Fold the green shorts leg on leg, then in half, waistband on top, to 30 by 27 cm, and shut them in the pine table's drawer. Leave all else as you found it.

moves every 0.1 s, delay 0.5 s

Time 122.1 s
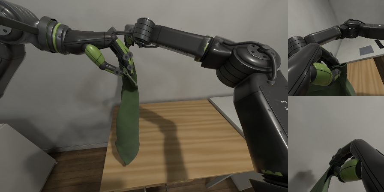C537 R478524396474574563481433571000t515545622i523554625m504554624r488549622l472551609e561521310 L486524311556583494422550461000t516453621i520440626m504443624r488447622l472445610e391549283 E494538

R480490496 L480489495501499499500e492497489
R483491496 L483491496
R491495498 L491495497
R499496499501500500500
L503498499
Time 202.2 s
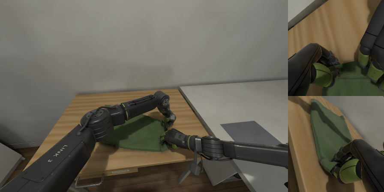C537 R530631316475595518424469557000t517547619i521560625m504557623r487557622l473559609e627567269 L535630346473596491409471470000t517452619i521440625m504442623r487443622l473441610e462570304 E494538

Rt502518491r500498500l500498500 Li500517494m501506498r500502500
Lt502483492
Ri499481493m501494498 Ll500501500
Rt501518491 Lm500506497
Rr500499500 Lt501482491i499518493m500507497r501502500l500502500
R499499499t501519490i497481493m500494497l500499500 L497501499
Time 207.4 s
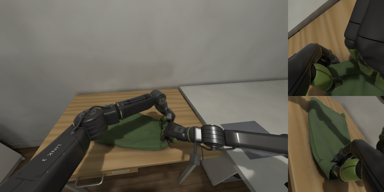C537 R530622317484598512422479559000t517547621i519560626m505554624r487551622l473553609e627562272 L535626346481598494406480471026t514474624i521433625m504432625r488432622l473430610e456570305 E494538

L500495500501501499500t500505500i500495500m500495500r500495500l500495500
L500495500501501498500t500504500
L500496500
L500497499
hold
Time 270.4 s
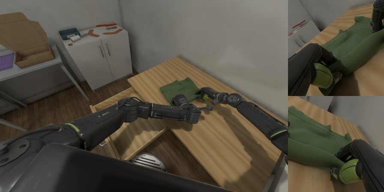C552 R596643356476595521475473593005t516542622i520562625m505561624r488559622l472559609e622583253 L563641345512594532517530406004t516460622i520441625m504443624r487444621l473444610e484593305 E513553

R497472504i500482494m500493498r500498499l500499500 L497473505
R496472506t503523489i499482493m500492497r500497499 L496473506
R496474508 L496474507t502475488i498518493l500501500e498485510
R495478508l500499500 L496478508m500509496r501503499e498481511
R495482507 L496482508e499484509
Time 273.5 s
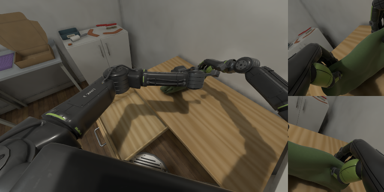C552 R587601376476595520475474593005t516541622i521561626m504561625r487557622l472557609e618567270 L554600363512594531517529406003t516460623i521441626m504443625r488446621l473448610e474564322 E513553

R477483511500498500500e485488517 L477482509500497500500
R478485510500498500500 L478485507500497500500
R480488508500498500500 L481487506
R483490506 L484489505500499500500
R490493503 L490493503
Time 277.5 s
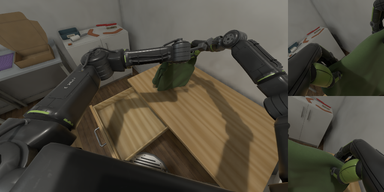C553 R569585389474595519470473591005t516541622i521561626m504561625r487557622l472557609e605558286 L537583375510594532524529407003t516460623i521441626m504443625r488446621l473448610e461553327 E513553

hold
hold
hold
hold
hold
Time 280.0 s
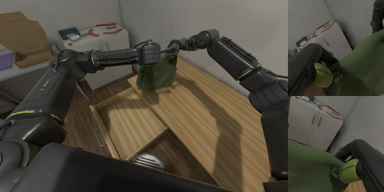C553 R536584387473595517462473589005t516541622i521561626m504560625r487557622l472557609e595557293 L505582370508594533531529409003t516460623i521441626m504443625r488446621l473448610e432555326 E513553

R467499490501498500500 L469499489500498501500
R467499490 L469500489
R468500490500499501500 L469500488500498500500
R468501490500498501500 L469501488
R469503490500498500500e483500506 L470502488499498500500
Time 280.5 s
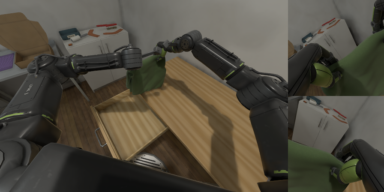C553 R518585384473595515459474587005t516541622i521561626m504560624r487557622l472557609e588557296 L487583366507594533535529411003t516460623i521441626m504443625r488446621l473448610e416556320 E513553

R470503490e483498506 L471503489e474496480
R471503490500499500500 L472503489500499501500
R471501489 L473502488
R473504489500499500500 L474504488500499500500
R474504490 L475504489500498500500
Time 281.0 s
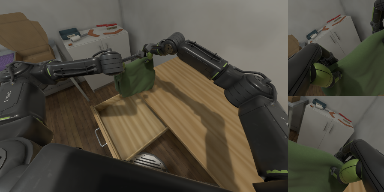C553 R500586380472595515456473586005t516541622i521561626m504560624r487557622l472557609e580557299 L470584361506594533538529412003t516460623i521441626m504443625r488446621l473448610e401556311 E513553

R476505490500499500500 L476504489
R477505490500498500500e484496503 L478504489
R478504490e485490503 L479504489500499501500
R480503491e486492502 L481504490
R481503491 L483503491500499500500
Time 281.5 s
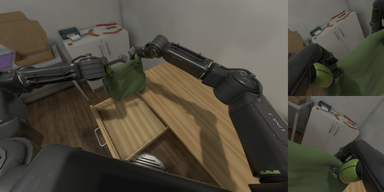C553 R485588375472595515455473585005t517541622i521561626m504560624r487557622l472557609e571557302 L456586355505594533539529413003t516460623i521441626m504443625r488446621l473448610e388554299 E513553

R483503492500499500500 L483503491
R485503492 L485503492500499500500
R488503493 L488502493
R493501495 L494500495
L498499497
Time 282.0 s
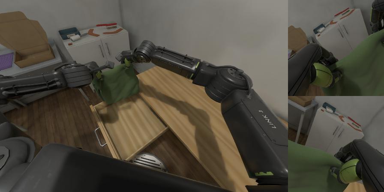C552 R473591371472595514453474584005t517541622i521561626m504560624r487557622l472557609e564555303 L444589351504594534541529413003t516460623i521441626m504443625r488446621l473448610e380553286 E513553

hold
hold
hold
R500498498
R501498497 L502498498
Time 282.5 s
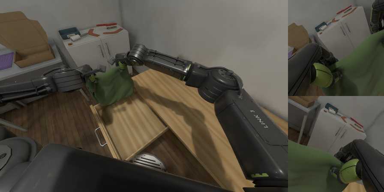C552 R467592369472595514452474584005t517541622i521561626m504560624r487557622l472557609e560556303 L439591348504594534541529414003t516460623i521441626m504443625r488446621l473448610e377552279 E513553

R502498497 L503497498
hold
hold
hold
hold
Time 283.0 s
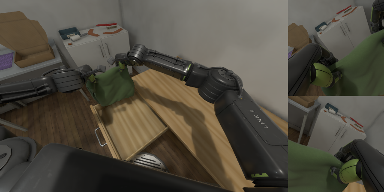C552 R467592369472595514452474584005t517541622i521561626m504560624r487557622l472557609e560556303 L439591348504594533542529414003t516460623i521441626m504443625r488446621l473448610e377552279 E513553

hold
hold
hold
hold
hold
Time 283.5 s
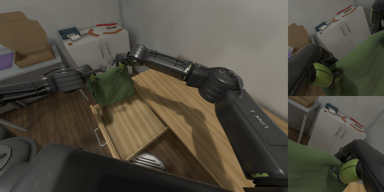C552 R468592368472595514452474584005t517541622i521561626m504560624r487557622l472557609e560556303 L439591348504594533541529414003t516460623i521441626m504443625r488446621l473448610e377552279 E513553

hold
hold
hold
hold
hold
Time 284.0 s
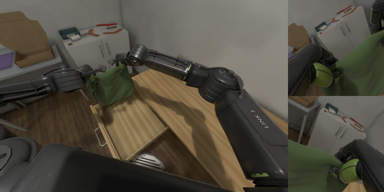C552 R468592368472595514452474584005t517541622i521561626m504560624r487557622l472557609e560556303 L439591348504594533542529414003t516460623i521441626m504443625r488446621l473448610e377552279 E513553

hold
hold
hold
hold
R500503500 L500504500
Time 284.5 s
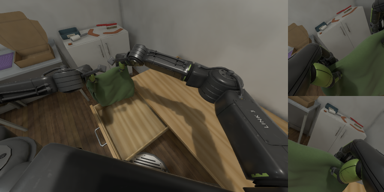C552 R468592368472595514452474584005t517541622i521561626m504560624r487557622l472557609e560556303 L439591348504594533542529414003t516460623i521441626m504443625r488446621l473448610e377552279 E513553

R499510503 L498510502
R498515504 L498514504
R498516503 L498515504
R499517502 L499518502
R500519501 L500520500
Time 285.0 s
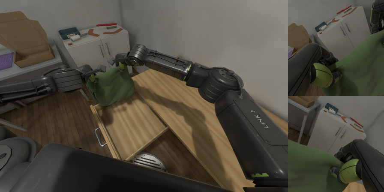C552 R467593369472595514452474584005t517541622i521561626m504560624r487557622l472557609e560556303 L439591349504594534541529414003t516460623i521441626m504443625r488446621l473448610e377552279 E513553

R500522499 L501521499
R502524497 L502523497
R503525495e500514497 L503525495
R506525493e504512497 L505525493
R508521489 L508521489
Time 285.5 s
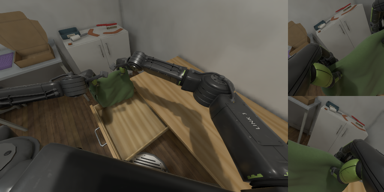C552 R466603371472595513452474584005t517541622i521561626m504560624r487557622l472557609e557562303 L438601351504594533542529414003t516460623i521441626m504443625r488446621l473448610e377554280 E513553

R511516485 L511516484
R515514479 L515513479
R518512475 L518511476
R518512475 L518512475e509512513
R516513477 L516513477e510512513
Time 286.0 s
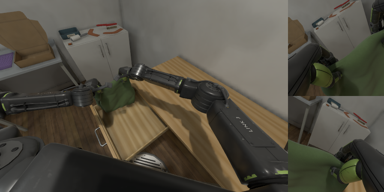C553 R468616368472595514452474584005t517541622i521561626m504560624r487557622l472557609e559569301 L440615348504594534542529414003t516460623i521441626m504443625r488446621l473448610e379558282 E513553

R515515479 L515514479
R514515480 L514515480
R513515481 L513515481
R513514483 L513514482
R512514484 L512514484
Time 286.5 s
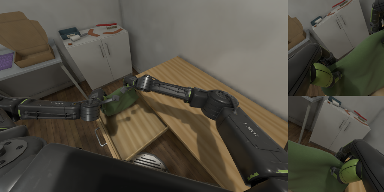C552 R476624357471595514452473584005t517541622i521561626m504560624r487557622l472557609e571577297 L448622337504594534542529414003t516460623i521441626m504443625r488446621l473448610e383565289 E513553

R511514485 L511513485
R510513486 L510512486
R509511487e509507493 L509511487
R507510489e507505494 L507510489
R506508491e506505495 L506508491
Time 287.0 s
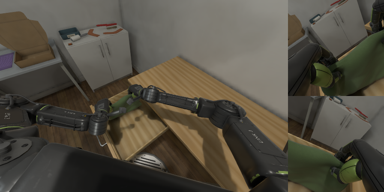C552 R483633348471595514452474584005t517541622i521561626m504560624r487557622l472557609e580585292 L454631327504594534541529414003t516460623i521441626m504443625r488446621l473448610e389575293 E513553

R504504494 L504504494
R502501497 L502501497
hold
hold
hold
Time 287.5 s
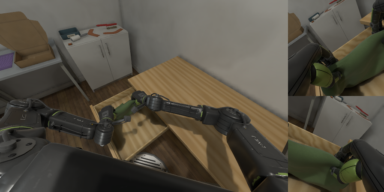C552 R487639342471595514452473584005t517541622i521561626m504560624r487557622l472557609e584589288 L458637322504594534542529414003t516460623i521441626m504443625r488446621l473448610e394582295 E513553

hold
R501499500
L501499500
R501499500
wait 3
R504503495 L503503495e504501503
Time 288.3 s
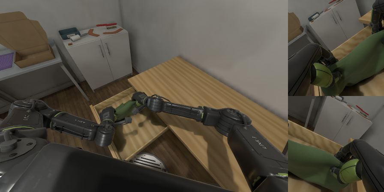C552 R487639341471595513452474584005t517541622i521561626m504560624r487557622l472557609e584589287 L459638321504594533541529414003t516460623i521441626m504443625r488446621l473448610e394583295 E513553

R506507491 L506507491
R508511489 L508510489
R509513488 L509513487
R510515486 L510515486
R511516485 L511516485
R512518484 L511517484
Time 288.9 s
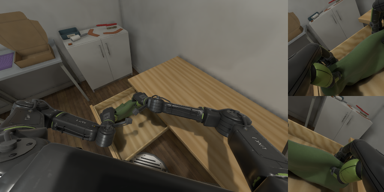C552 R488642340471595513452474584005t517541622i521561626m504560624r487557622l472557609e586591286 L460640320504594534541529414003t516460623i521441626m504443625r488446621l473448610e396585296 E513553

R512519483 L512518483
R512519483 L512519483
R512519483 L512519483
R511518484e508509485 L511518483e511520488
R511517485e508508486 L511517484e508520483
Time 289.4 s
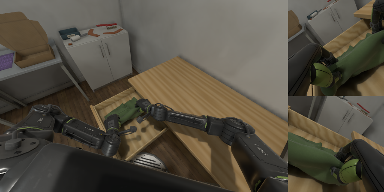C552 R494650333471595513452474584005t517541622i521561625m504560624r487557622l472557609e590597279 L465649313504594534541529414003t516460623i521441626m504443625r488446621l473448610e403594295 E513553

R510516486e507507486 L510515486e506519481
R509515487e505507487 L509514487e505516481
R508512489 L508512489e504513484
R507510491r500498499 L506509491e504510488
R504505495t502524488 L504505495e502505493
